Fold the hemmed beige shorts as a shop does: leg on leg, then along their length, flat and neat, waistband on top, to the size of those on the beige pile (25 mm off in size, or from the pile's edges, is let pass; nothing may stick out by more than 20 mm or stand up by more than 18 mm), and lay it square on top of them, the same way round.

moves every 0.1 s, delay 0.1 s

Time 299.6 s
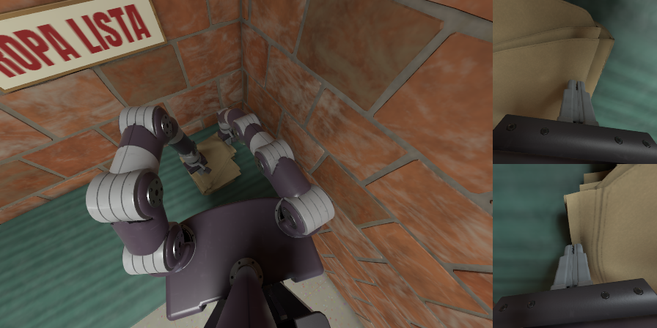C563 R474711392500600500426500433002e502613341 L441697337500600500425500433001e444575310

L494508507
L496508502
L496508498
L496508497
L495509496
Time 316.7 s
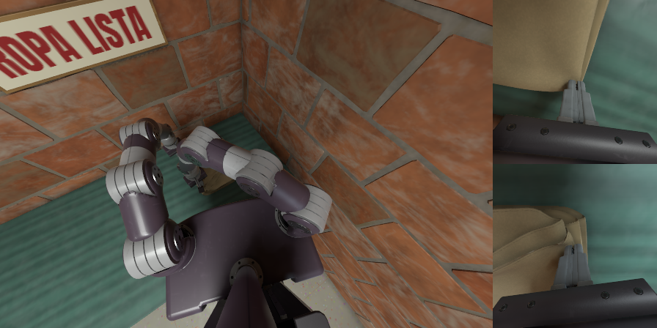C563 R441709324500600501426501433002e473591308 L407708366500600500425501433002e423600321

L500501498
hold
hold
R502501500
R503500500 L501502499
R504500500 L502502500
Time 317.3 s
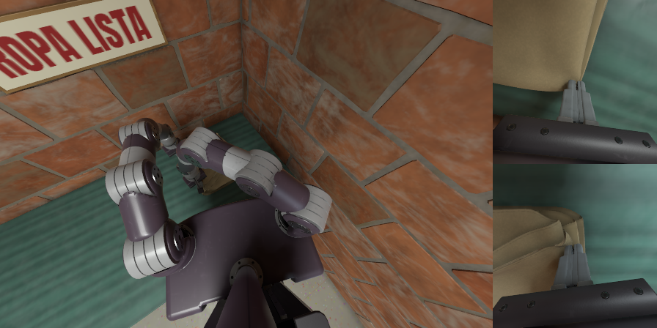C563 R441710324500600500426500433002e472592307 L407708366501600500425501433002e423600320

R504500501 L502501500
R504500501 L503501500
R505500501 L503501500
R506500502 L503501500
R506500502 L504501500
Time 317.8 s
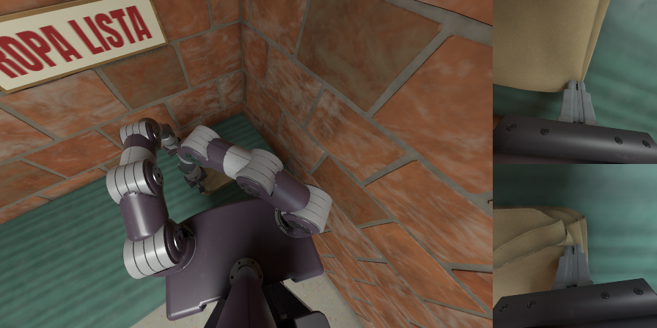C563 R442710325500600500426500433002e473591308 L408708366500600500425500433001e424600321

R506500501 L504501500
R506501501 L504500499
R506500501 L503500499
R505500500 L503501500
R504500500
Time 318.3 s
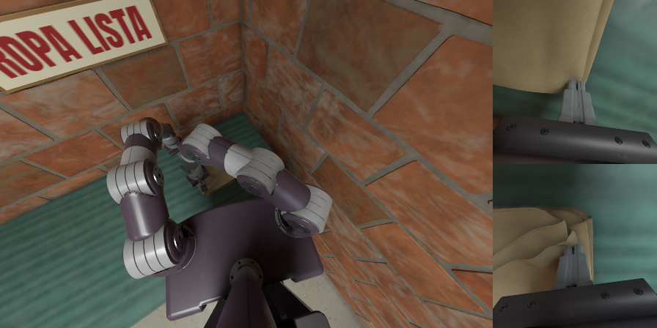C563 R444709326500600500426500433002e474590309 L409708366500600500425500433001e424600321

R504500501
L502500499
hold
hold
hold
R502494499 L502497499
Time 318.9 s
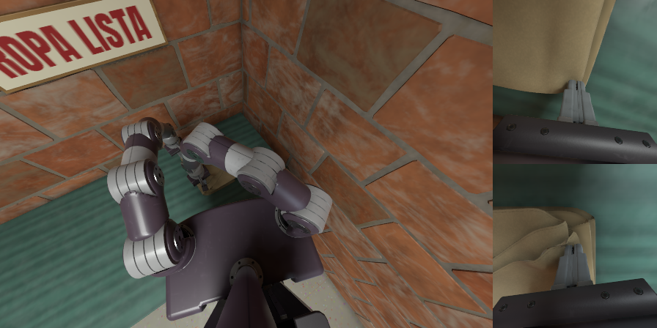C563 R445709326500600500426500433002e475590309 L409708367500600500425500433001e425600321

R502488500 L502494499
R502483500 L501491499
R502481501 L501489499
R502482502 L501489499
R504484503 L501489499
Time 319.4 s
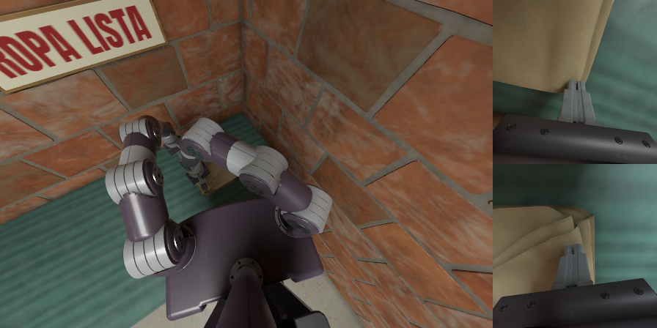C563 R446703326500600500426500433002e476584309 L409705366500600500425500433001e425597320

R510486510 L501489499
R516488519 L502489498500500500507
R524491530 L503490497
R530493537 L504491494501500499510
R528495537 L506492491502500497500
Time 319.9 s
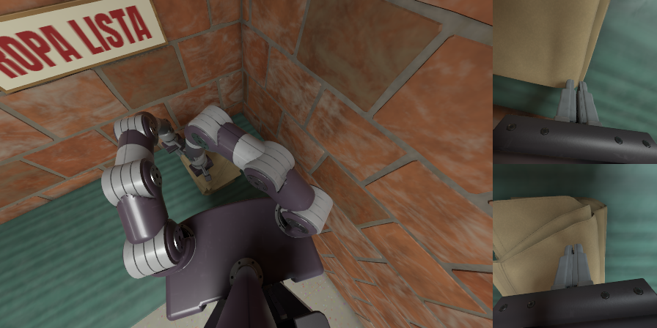C563 R452696335500600500426500433002e482578314 L410700366500600500425500433007e425592319

R524497534 L507492488503500496507
R518499530 L509495486503500496500
R514502527 L512497483503500497507
R512504525 L517498479503500497500
R509504522 L522499475503500496507
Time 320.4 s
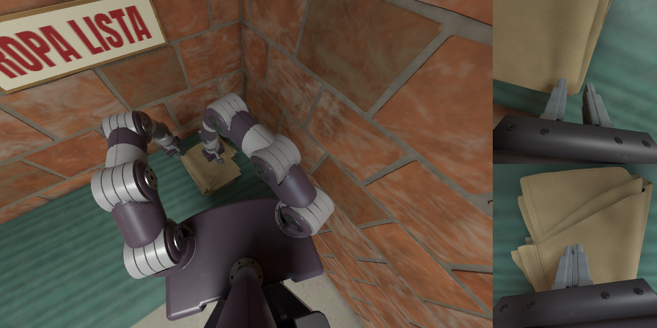C563 R463696353500600499426499433002e490580324 L414697359506600506426508433027e425584315

R507505519 L524499473503500496500
R505506517 L524499473503500496504
R503506514 L521500477503500496500
R502505510 L517500481502500496500
R501503506501500500500 L514501485502500497500
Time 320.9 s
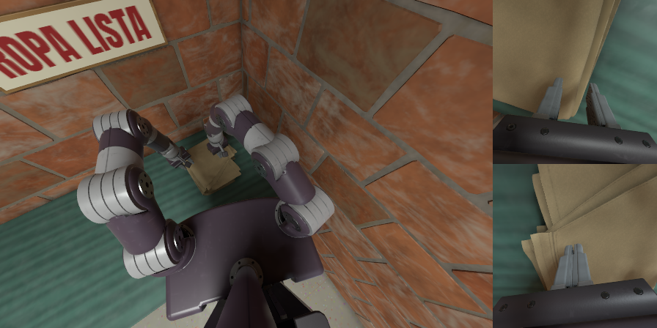C563 R466699363500600499426499433002e493586330 L425697346512598512427517434038e428578309

L512502488502500497500
L510502491502500497500
L509502492502500497500
L507502494
L505502496501500499500
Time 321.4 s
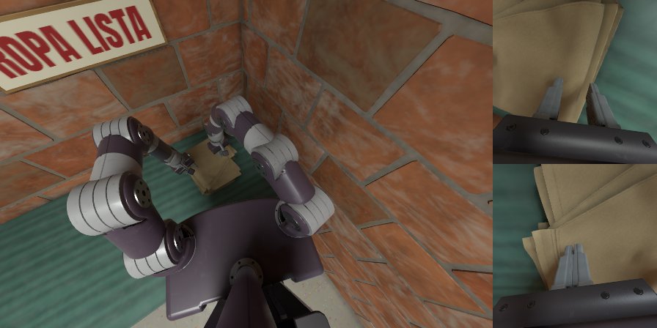C563 R466700365500600500426500433002e493587331 L431698341518597516428524435038e430579304

L503501498501500499500
hold
hold
hold
hold
R502504499
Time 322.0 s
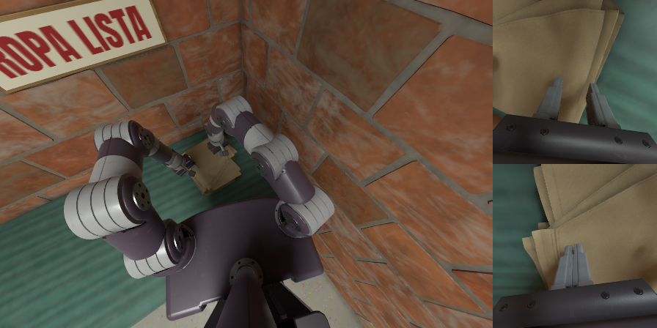C563 R466700365500600500426500433002e493587331 L432699340519597517428526435038e430580302

R504509500
R504510500 L501499499
R504509500
R504509499
R504508499
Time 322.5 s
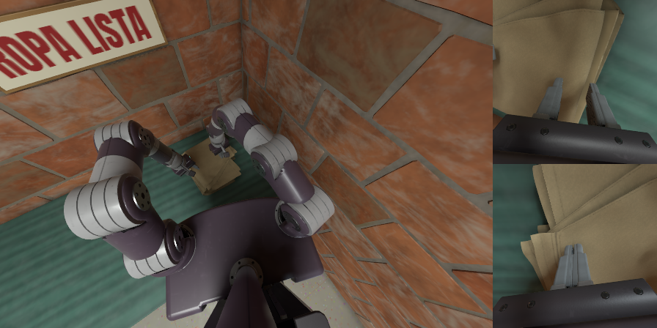C563 R467704365500600500426500433002e493590332 L432699340519597517428526435038e431580302

R503507499
R502506500
R501505500
R501504499
R502503500
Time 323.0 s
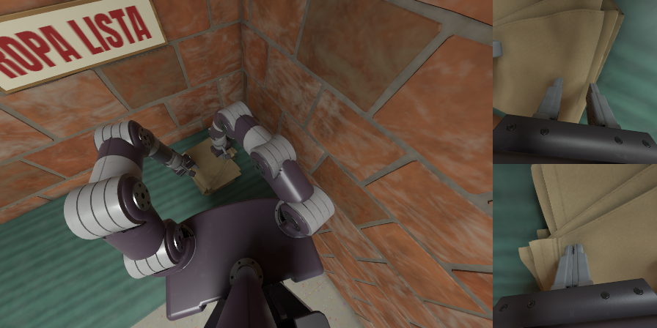C563 R468709365500600500426500433002e493594333 L432699340519597517428526435038e431580302

R502501501
R502500502
R503501504
R503501505
R503500505
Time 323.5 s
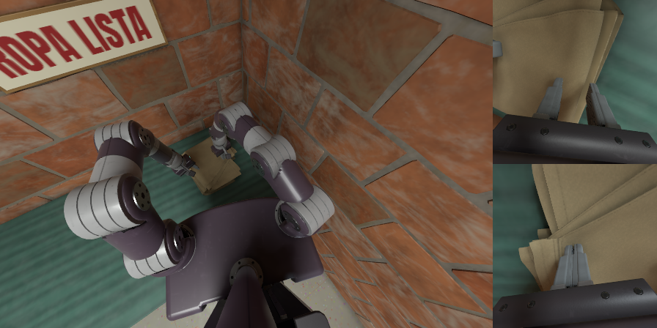C563 R468709366500600500426500433002e493595334 L432699340519597517428526435038e431580303

R504500504
R504501504
R503501504
R503500504
R503500503
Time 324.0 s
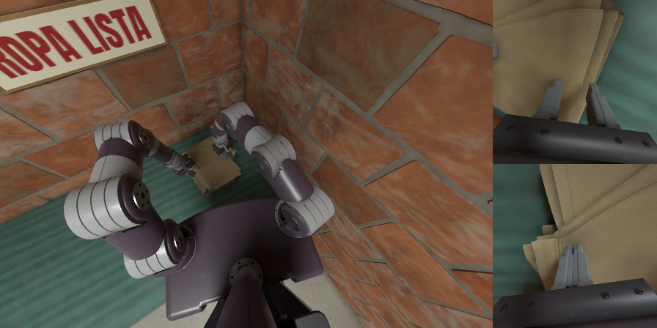C563 R469709369500600500426500433002e494595335 L432699340519597517428526435038e431580303

R503500503
hold
hold
hold
R502500501
R502501502
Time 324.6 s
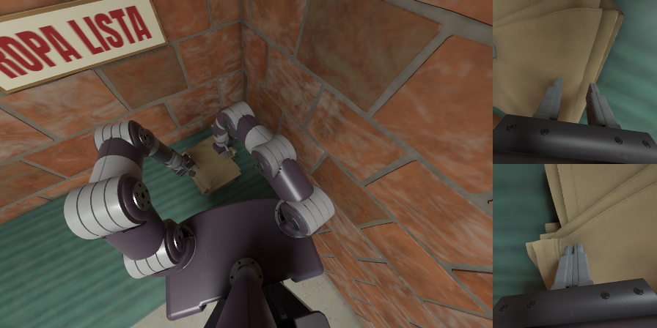C563 R470709370500600500426500433002e495596335 L432699340519597517428526435038e431580303

R502501503
R503500503
R503500503
R502500503
hold
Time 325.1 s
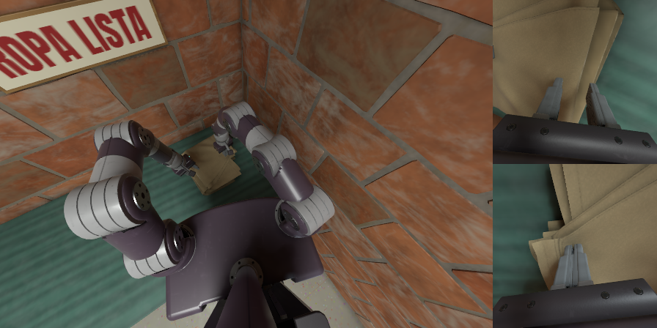C563 R470709371500600500426500433002e496596336 L432699340519597517428526435038e430580303

hold
hold
L504503498
L507507497499500501500
L507509497
R502501500 L506508498499500501500
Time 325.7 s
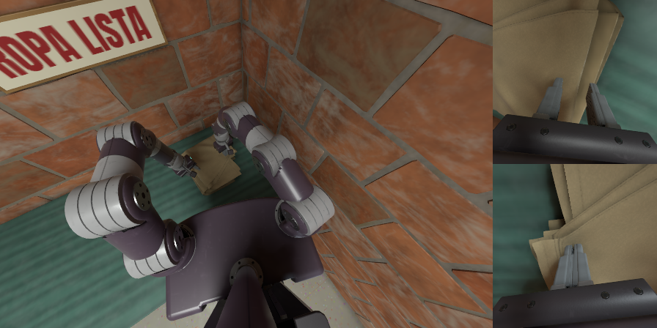C563 R471709372500600500426500433002e496596336 L434701339519597517428525435038e431581303

L504508497499500501500
L503508498
L502508499500500501500
L502508499
L501508499
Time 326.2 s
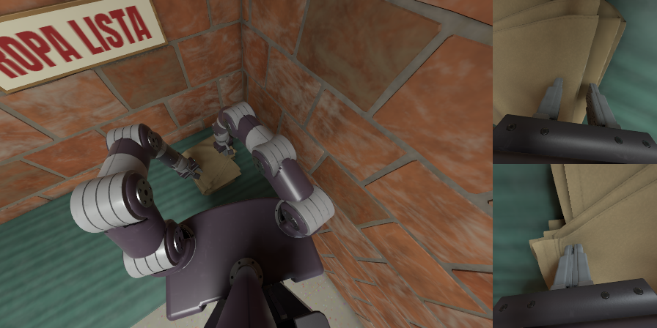C563 R471709372500600500426500433002e496597336 L435706339517597515428523435038e433585305

L501508499
L501505499
L501501499500500500496
L502500500501500499500
L502500500503500498495
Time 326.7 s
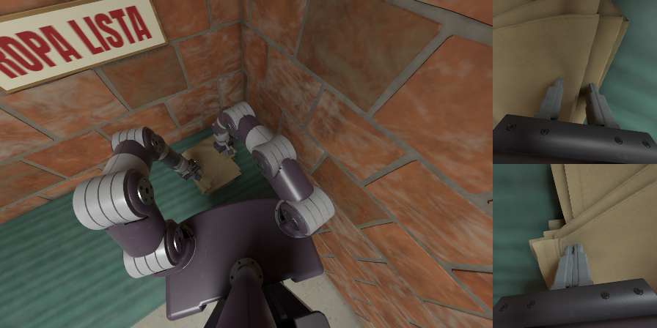C563 R471709372500600500426500433002e496597336 L435709339517597515428523435035e433588305

L502500500503500497500
L502500500503500497496
L502500501503500496500
L502500501503500496494
L503500501503500497500
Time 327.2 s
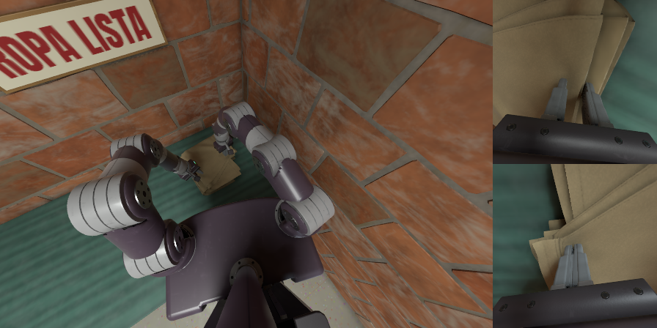C563 R471709372500600500426500433002e496597336 L436709339522595521429530436026e432590301

L502500500503500497495
L503499501503501496500
L503500501503500496494
L502500501503500497500
L502500500502500499495
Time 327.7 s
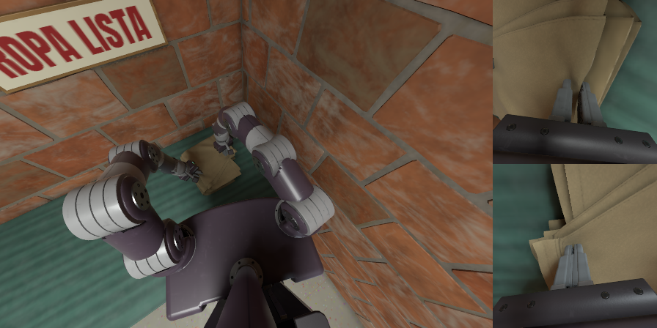C563 R471709372500600500426500433002e496597336 L437708340529592526432539438015e431592298

hold
L502501500500500500496
hold
L502501499499500500496
hold
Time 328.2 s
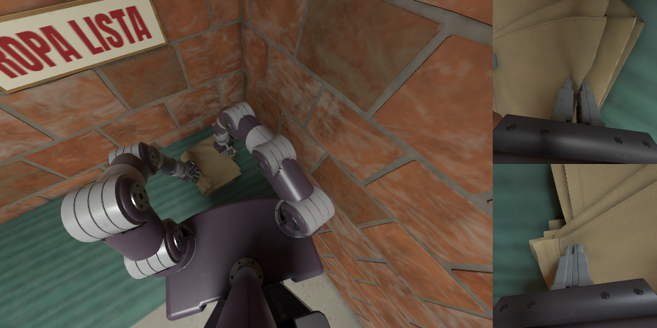C563 R471709372500600500426500433002e496597336 L437708341530591528432541439013e430593297

L501502500500500500504
hold
hold
R502497499 L502501499
R502493499 L502500499
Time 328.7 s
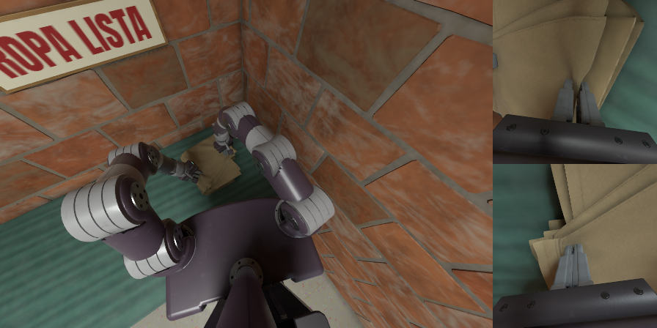C563 R471709372500600500426500433002e496597336 L437708341530591528432541439012e430593297

R502490499 L502499499
R501487499 L502498499
R501486498 L501498499
R502486498 L501499499500500500504
R502488498 L500499499
